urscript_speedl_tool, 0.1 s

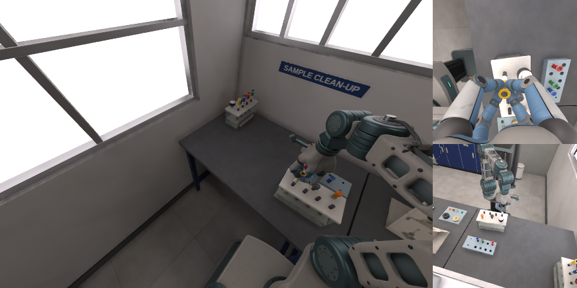R 333 504 276, 0 100 0, 100 0 -2, 8, tips 0 -14 156, 13 0 157, 0 13 157, -15 0 157. Base. Camera 733, 0 76 65, 100 0 0

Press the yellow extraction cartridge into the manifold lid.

speedl(in_tool([0.000, 0.010, 0.021, 0.00, 0.00, 0.00]), a=5)
rq_move(255)
set_thumb([0.000, 0.000, 0.000])
set_index([0.000, 0.000, 0.000])
set_middle([0.000, 0.000, 0.000])
set_ring([0.000, 0.000, 0.000])
set_base([0.000, 0.000, 0.00])
